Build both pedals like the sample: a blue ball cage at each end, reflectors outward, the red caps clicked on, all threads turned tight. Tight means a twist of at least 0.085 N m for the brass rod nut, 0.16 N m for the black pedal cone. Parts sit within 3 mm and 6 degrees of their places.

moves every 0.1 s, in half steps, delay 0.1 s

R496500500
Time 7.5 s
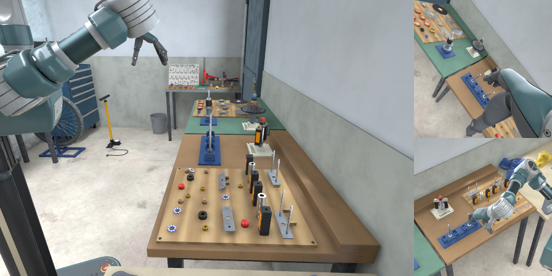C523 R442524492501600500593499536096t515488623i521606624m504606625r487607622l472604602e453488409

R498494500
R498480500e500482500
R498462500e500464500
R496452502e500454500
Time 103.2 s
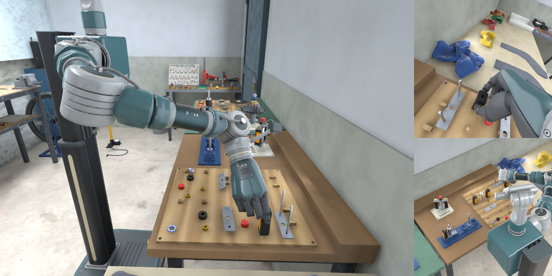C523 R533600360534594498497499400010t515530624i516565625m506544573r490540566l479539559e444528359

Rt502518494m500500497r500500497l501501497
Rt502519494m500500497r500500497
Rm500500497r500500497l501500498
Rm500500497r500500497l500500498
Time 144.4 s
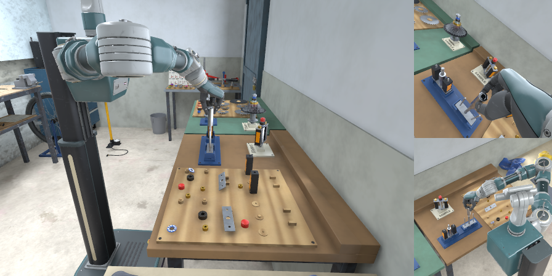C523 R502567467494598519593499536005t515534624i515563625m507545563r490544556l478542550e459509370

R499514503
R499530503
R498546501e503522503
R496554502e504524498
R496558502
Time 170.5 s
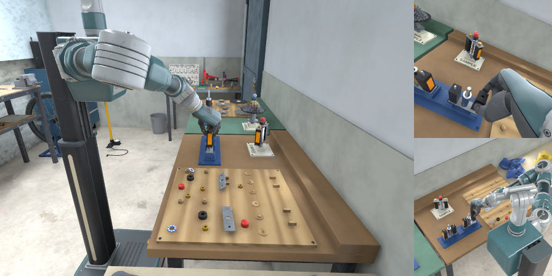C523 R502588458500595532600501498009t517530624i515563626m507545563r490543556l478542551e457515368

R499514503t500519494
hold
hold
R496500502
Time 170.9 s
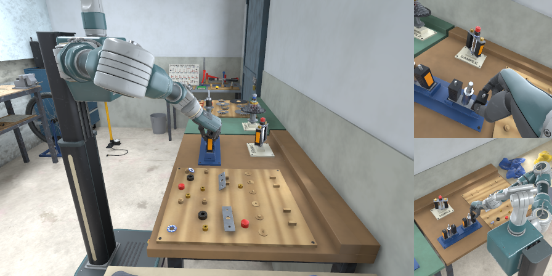C523 R502592458499595532600501499009t516530624i515563626m507545563r490543556l478542551e458517368

Rt501514496i503485495
Rt500505499i501495499
R499500503499498498500t500499500i500501500
Rt500499500i499501500
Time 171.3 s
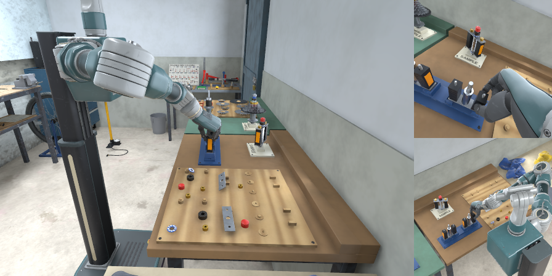C523 R502592458499595532600501499010t516529624i516563626m507545563r490543556l478542551e458517368

Rt500499500i499502500
Rt500498500i500502500
Rt500495500i500506500m500500502r500499501l500499501
Rt500494500i500506500r500499502l501498503
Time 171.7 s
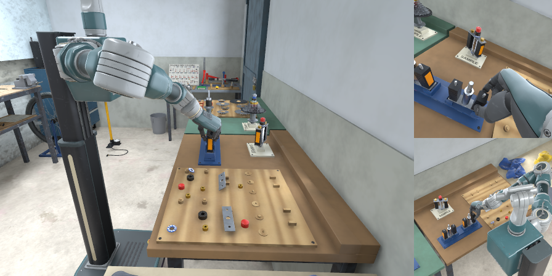C523 R502592458499595532600501500014t516527624i515566626m507545563r490543556l478542551e458518368

Rt500496500m500498507r500498506l501498505
Rt500499500m500498508r500499504
Rm499499507
Rm499500502r500500502l500500502
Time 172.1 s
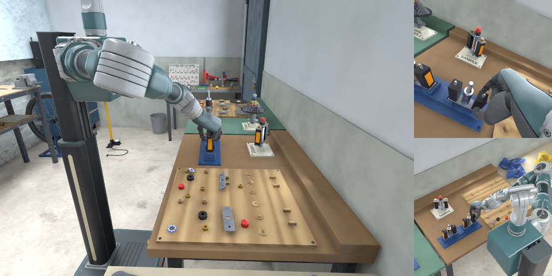C523 R502592458499595532600501500021t515522624i515572626m507543570r490541561l479539556e458518368

R498498501m500500502
Rm500501502r500500502l500500502
Rr500500502l500500502
R497498503t499498500i500501499r500500502
R497482503t499493500i500506499r500500502
R499464503t500487500i500512500
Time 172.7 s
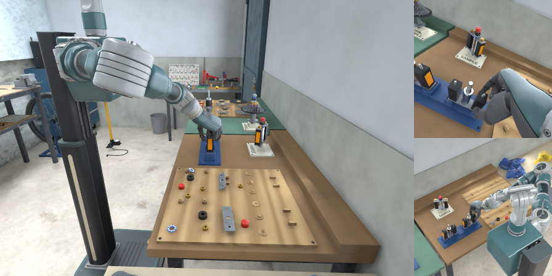C523 R502592458499595532600501500021t515522624i515572626m506544574r490541564l478539559e458517368

R498446501t500484500i500516500
R497440499500496500500t500483500i500517500e483458492
R500450491496488500500t500482500i500514500e479456488
R504468480494476501500t500483498i500515498e470460483
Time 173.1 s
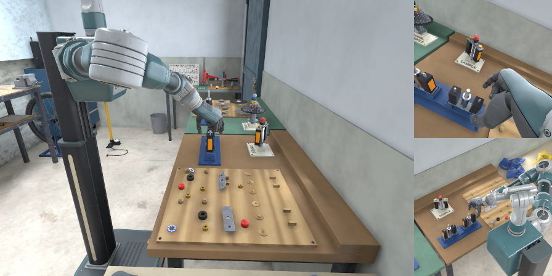C523 R502582458499595532600501500047t515505625i515590625m506544574r490541565l478539559e456512367

R508482470491464500500i500510498e462468476
R510492460488454497500e464474479
R512500455487448495500t500498500e468476484
R511508453486444493500e472474487
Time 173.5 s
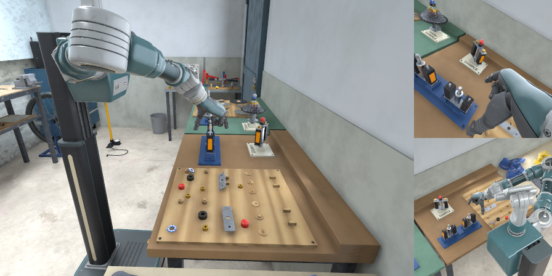C523 R503578452493597525597501524071t515488623i515605624m506544574r490541566l478539559e449504363

R510514451485444491500e478488490
R511514453487446491500e480512485
R511518453489446490500e478544477
R510524449490442487500e477568475
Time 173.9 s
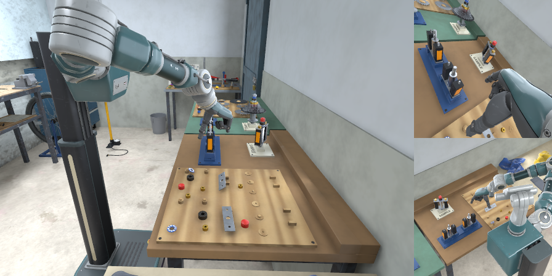C523 R506580441490599512581501558072t515488623i515605624m506544574r490541566l478539559e444502360

R507530444490436487500e483566482
R506536442489434485500e488552488
R509540443492434482500
R509550443493434481500
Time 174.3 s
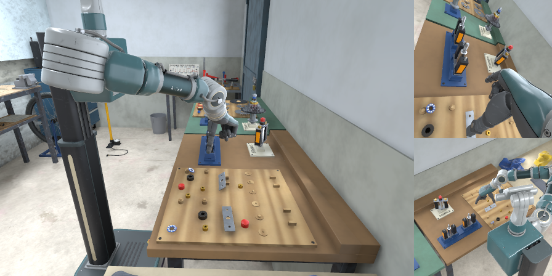C523 R509586428496600502549500587072t515488623i515605624m506544574r490541566l478539559e441514356

R510558445496438482500
R507560457496452486500
R503560472498466490500
R501548488
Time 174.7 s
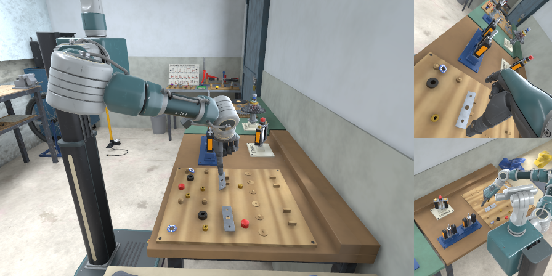C523 R511598417507600499510500600072t515488623i515605624m506544574r490541566l478539559e441523356

R500534496499494498500e510512507
R498516501
hold
hold
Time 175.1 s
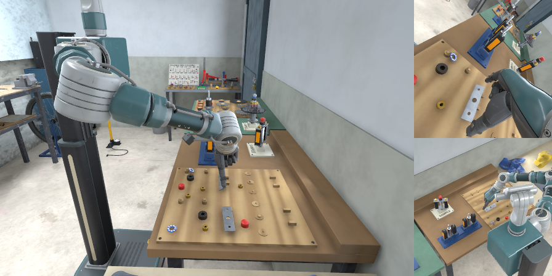C523 R512606415509600500502500600072t515488623i515605624m506544574r490541566l478539559e443526358

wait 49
R499500503
hold
hold
hold
hold
hold
hold
R497500503
R497506503
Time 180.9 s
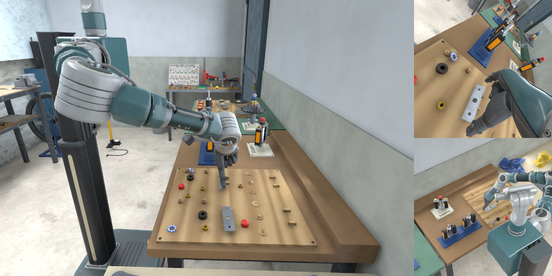C523 R512606415509600500502500600072t515488623i515605624m506544574r490541566l478539559e443526358

R497510503
R498512501499500498500
R498510501
R498510501
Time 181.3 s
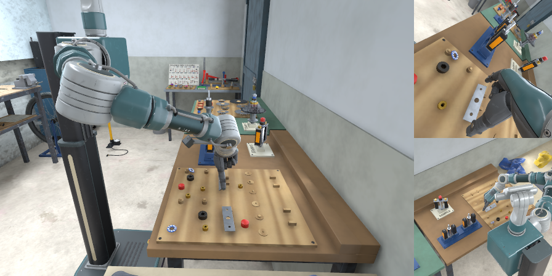C523 R511608415510600499502501600072t515488623i515605624m506544574r490541566l478539559e444527358

R499510503
R499512503
R497510503
R496506502
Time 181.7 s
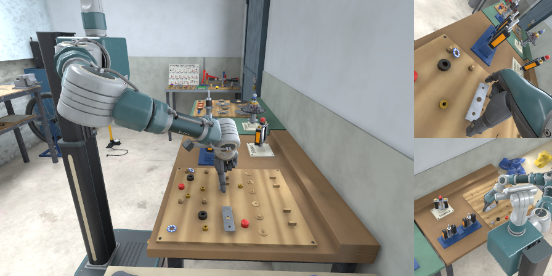C523 R512611415510599499502501600072t515488623i515605624m506544574r490541566l478539559e444528358

hold
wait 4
Rt500505501i500496501
Rt500510502i500489502
Rt500509501
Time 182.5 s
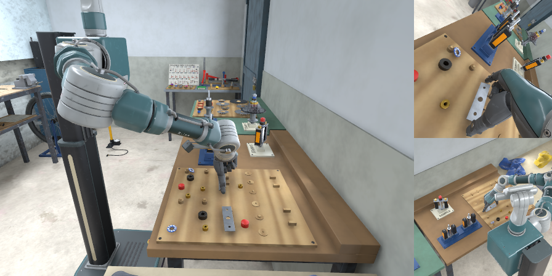C523 R511611415510600499502501600070t515489623i515604624m506544574r490541566l478539559e444528358

Rt500506501i500493501
hold
Rt500509502i500491502m500500497r500500498l501500498
Rt500512502i500489502r500500497
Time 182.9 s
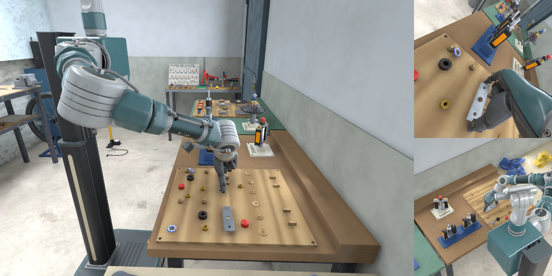C523 R511611415510600499502501600062t515494624i515598625m506544574r490541565l478539559e444528358

Rm500500497l501501497
Rt500512502i501488502m500500497r500500497
Rm500500497r500500497l501500498
Rm500500497l500500498
